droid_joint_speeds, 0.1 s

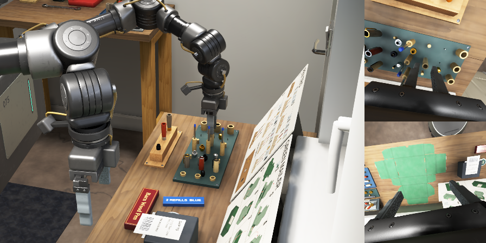R joints -20 146 30 92 -84 51 121, 457 -425 383, 0 0 -100, 0 100 0, 110. L joints 109 35 -124 80 -69 19 127, 595 365 78, 0 -1 -100, 12 99 0, 28. Torso joints 673. Base. Camera 726 -1231 1022, -12 86 -50, 99 14 1

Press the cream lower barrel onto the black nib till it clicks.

[0.01, -0.01, 0.00, 0.01, 0.00, 0.00, 0.00, 0.00, -0.16, 0.03, 0.02, 0.01, 0.10, -0.13, 0.02, 0.74, 0.000, 0.000, 0.000, 0.00]
